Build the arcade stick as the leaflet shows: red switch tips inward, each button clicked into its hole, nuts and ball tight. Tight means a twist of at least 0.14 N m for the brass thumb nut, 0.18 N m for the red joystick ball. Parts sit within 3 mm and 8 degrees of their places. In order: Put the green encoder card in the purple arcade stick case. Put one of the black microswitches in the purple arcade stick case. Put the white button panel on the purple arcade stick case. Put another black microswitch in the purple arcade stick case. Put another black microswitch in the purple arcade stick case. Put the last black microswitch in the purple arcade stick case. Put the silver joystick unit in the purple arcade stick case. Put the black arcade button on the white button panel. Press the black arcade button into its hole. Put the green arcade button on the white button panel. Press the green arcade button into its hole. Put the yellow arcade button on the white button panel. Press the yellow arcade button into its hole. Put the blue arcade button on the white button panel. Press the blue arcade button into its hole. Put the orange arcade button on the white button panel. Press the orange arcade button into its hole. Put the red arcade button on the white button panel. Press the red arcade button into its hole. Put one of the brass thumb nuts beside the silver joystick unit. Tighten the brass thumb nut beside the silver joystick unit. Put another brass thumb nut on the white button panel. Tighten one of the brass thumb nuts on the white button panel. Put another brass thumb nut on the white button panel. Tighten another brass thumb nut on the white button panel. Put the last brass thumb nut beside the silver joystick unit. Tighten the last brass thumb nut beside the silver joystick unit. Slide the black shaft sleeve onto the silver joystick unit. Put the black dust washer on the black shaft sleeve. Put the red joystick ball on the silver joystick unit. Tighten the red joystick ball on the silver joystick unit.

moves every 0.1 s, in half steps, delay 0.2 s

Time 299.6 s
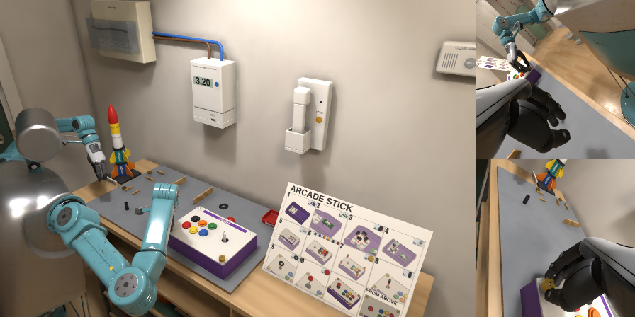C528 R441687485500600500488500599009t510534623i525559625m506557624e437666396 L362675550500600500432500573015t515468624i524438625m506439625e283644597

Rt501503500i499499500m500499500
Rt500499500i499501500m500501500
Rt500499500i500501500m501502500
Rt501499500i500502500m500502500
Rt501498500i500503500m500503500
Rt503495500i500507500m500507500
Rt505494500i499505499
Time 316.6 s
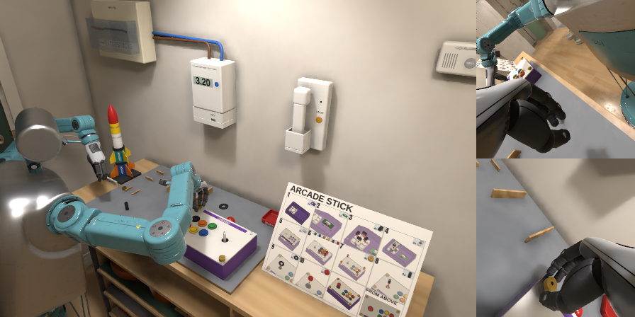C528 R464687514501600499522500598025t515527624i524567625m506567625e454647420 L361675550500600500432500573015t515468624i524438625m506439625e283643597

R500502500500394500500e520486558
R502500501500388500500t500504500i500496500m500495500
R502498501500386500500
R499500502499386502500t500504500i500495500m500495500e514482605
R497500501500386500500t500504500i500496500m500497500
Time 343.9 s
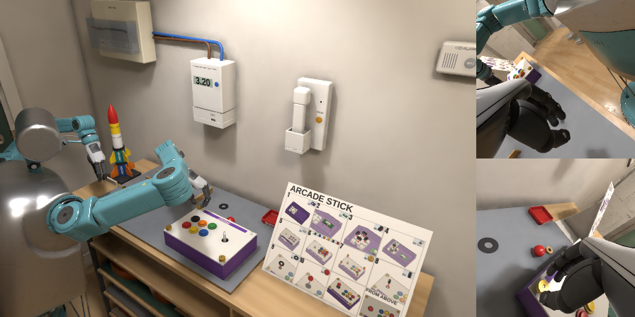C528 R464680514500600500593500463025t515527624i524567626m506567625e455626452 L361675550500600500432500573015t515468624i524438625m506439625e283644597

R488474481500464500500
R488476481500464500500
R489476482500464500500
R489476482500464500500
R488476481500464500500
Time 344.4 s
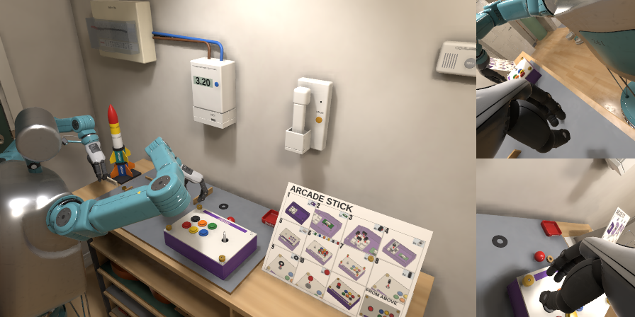C528 R460673508500600500600500500024t515527624i524567626m506567625e454627439 L361675550500600500432500573015t515468624i524438625m506439625e283644597

R488478481500464500500
R488478481500464500500
R488478481499464502500
R488476481499464502500
R488476481500466500500
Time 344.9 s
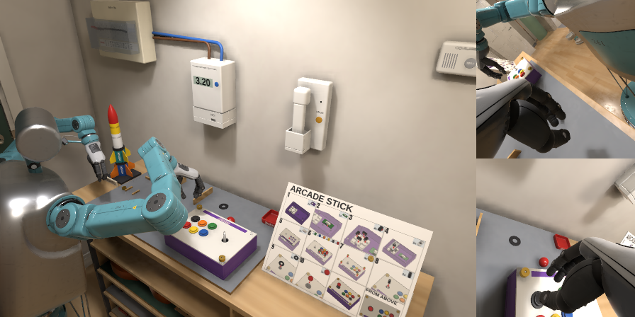C528 R457667504500600500595500530024t515527624i524567626m506567625e453633427 L361675550500600500432500573015t515468624i524438625m506439625e283644597

R489476482500464500500
R489476482500464500500e495530472
R488478484500466500500e497530477
R493488489500480500500
hold
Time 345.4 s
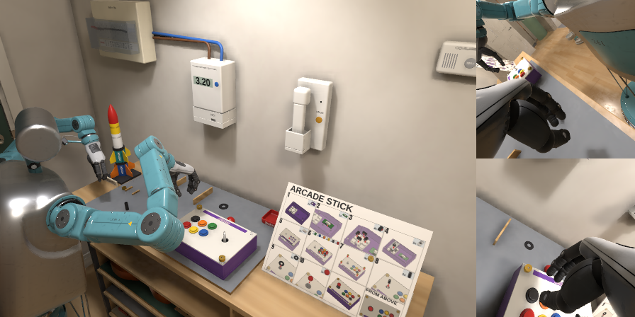C528 R454660499501600501579499561024t515527624i524567626m506567625e452640418 L361675550500600500432500573015t515468624i524438625m506439625e283644597

hold
hold
B500498500
B500494500
B500487500
B500479499
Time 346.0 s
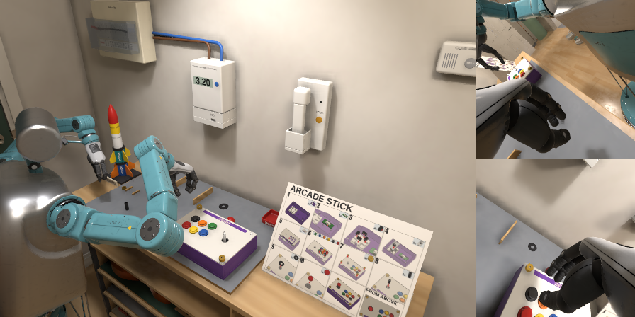C528 R454660498501600500579499561024t515527624i524567626m506567625e453640417 L362675550500600500432500573015t515468624i524438625m506439625e284644596

B500473499
B500467499
B501461500
B501455500
B500450499
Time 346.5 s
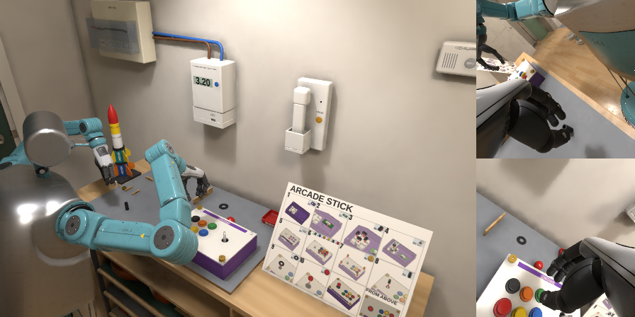C528 R467660488501600500579499561024t515527624i524567626m506567625e466640407 L375675540500600500432500573015t515468624i524438625m506439625e298644586

B500445499
B501441499
B501438499
B500435499
B500433499
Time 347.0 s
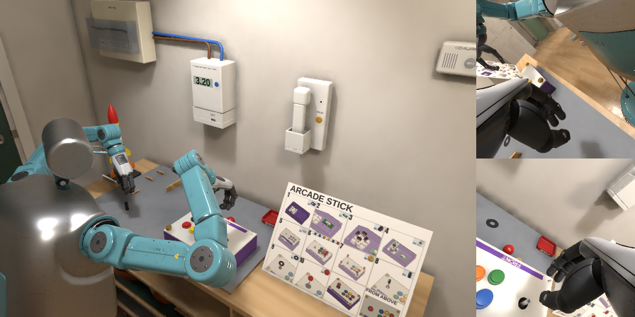C528 R493660469500600500579499561024t515527624i524567626m506567625e491640388 L401675521500600500432500574015t515468624i524438625m506439625e323644568

B500431499
B501430499
B501430499
B501431499
B500432499
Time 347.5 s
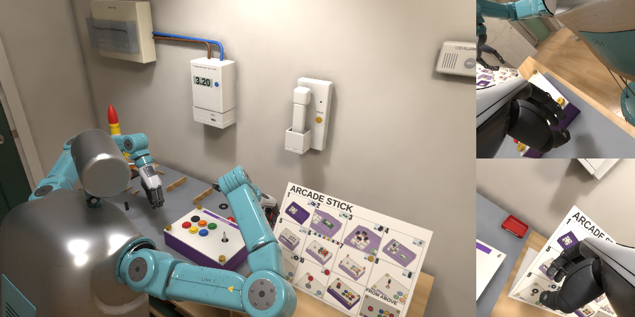C528 R524660444500600501580499560024t515527624i524567626m506567625e521640364 L433675497500600500433500574015t515468624i524438625m506439625e355644544

B500434499
B500436499
B501439499
B501443499
B500447499
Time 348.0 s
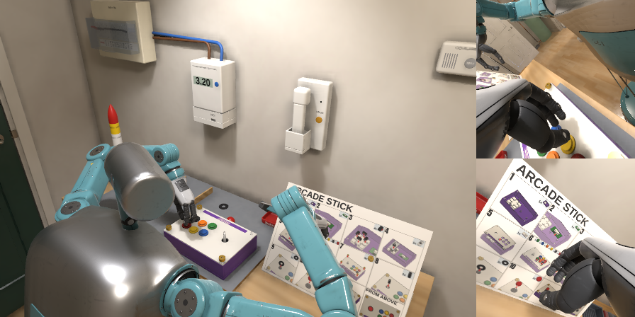C528 R554660422500600501580499560024t515527624i524567626m506567625e551640341 L462675475500600500433500574015t515468624i524438625m506439625e385644522

B500452499
B500458499
B501463500
B501469500
B500476499
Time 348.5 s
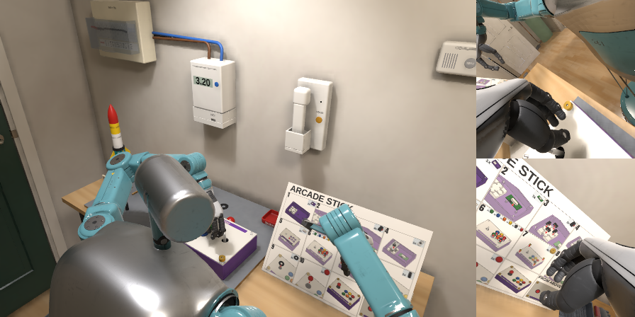C528 R574660405500600501580499560024t515527624i524567626m506567625e571640325 L483675459500600500433500574015t515468624i524438625m506439625e406644507

B500483499
B500489500
hold
hold
hold
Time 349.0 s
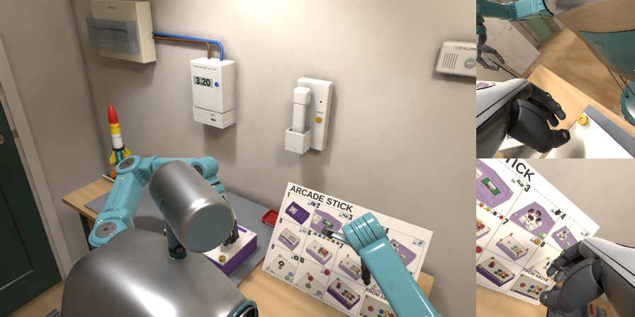C528 R581660400500600501580499560024t515527624i524567626m506567625e578640319 L490675454500600500433500575015t515468624i524438625m506439625e413644502

hold
hold
hold
hold
E508500
E532499
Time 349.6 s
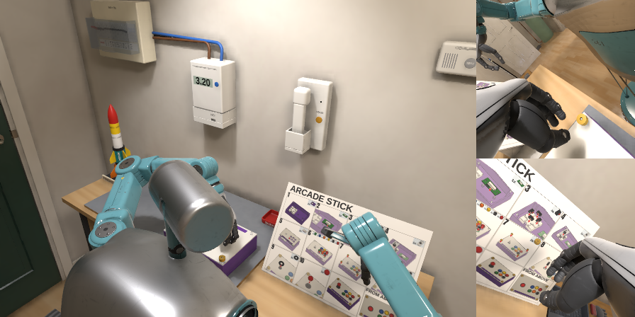C528 R581660400500600501580499560024t515527624i524567626m506567625e578640319 L490675454500600500433500575015t515468624i524438625m506439625e413644502

E565498
E594497
E609497
E605497
E583498
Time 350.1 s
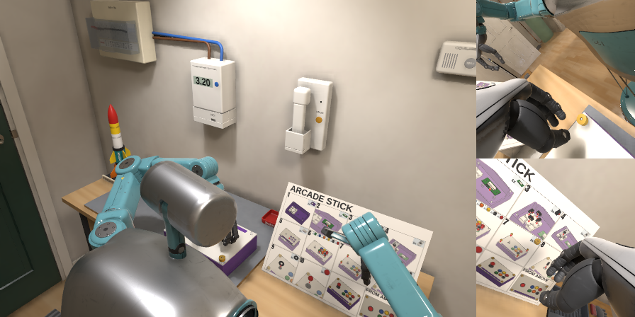C528 R581660400500600501580499560024t515527624i524567626m506567625e578640319 L490675454500600500433500575015t515468624i524438625m506439625e413644502

hold
hold
hold
hold
hold
